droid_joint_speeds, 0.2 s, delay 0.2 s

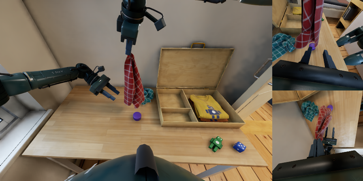R joints 125 5 -103 73 -66 74 158, 516 65 1168, 31 19 -93, -95 7 -31, 1. L joints 84 46 -101 75 -32 69 -95, 498 148 930, -20 -79 -58, -97 25 -1, 39. Torso joints 386. Base. Head 4 42. Camera 113 6 1320, 74 5 -67, 7 -100 0

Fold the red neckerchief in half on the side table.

[0.00, 0.00, 0.00, 0.00, 0.00, 0.00, 0.00, 1.00, 0.00, -0.01, 0.00, -0.01, 0.00, 0.00, 0.00, 0.65, 0.000, 0.000, 0.000, 0.00, 0.00, 0.00]
